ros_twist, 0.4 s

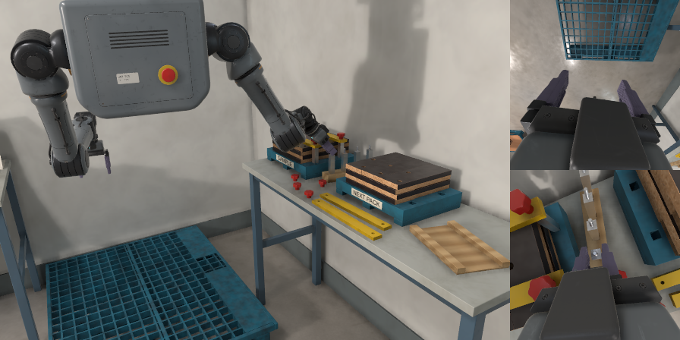R 352 -738 983, -2 -64 -77, -100 3 0, 26. L 525 214 977, 0 0 -100, 0 -100 0, 94. Base. Camera -1128 45 1501, 90 -27 -34, -30 -95 -5

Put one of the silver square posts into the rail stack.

right_twist: {linear: {x: 0.000, y: 0.000, z: 0.000}, angular: {x: 0.00, y: 0.00, z: 0.00}}
right_gripper: {position: 0.001}
left_twist: {linear: {x: 0.000, y: 0.000, z: 0.000}, angular: {x: 0.00, y: 0.00, z: 0.00}}
left_gripper: {position: 0.094}
cmd_vel: {linear: {x: 0.000, y: 0.000}, angular: {z: 0.000}}
